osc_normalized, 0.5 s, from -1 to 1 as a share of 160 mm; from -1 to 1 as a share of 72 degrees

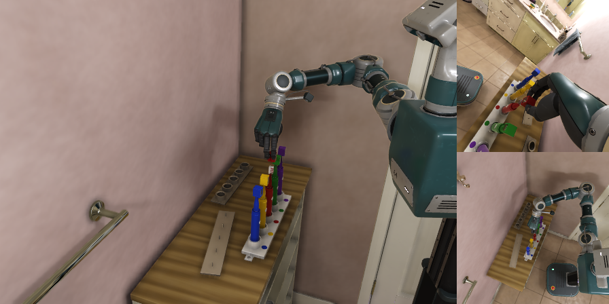R 377 -304 1131, -1 0 -100, 31 95 0, 14, tips 15 31 124, 24 60 125, 6 60 126, -10 42 56, -22 41 51. Base. Camera 490 792 1703, 2 -89 -46, -100 -3 1

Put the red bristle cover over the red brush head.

[0.001, 0.036, -0.048, 0.001, -0.005, 0.007, 1.00, 0.000, 0.000, 0.000, 0.000, 0.000, 0.000, 0.000, 0.000, 0.000, 0.000, 0.000, 0.000, 0.000, 0.000, 0.000, 0.000, 0.000, 0.000]
